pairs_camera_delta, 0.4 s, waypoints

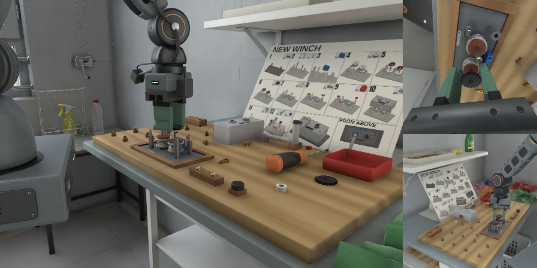R -66 -24 638, 0 97 24, 47 -21 86, 34. Camera 219, 0 -97 -24

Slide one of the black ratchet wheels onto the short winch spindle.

position x=+1 y=+3 z=+0 grip=-33
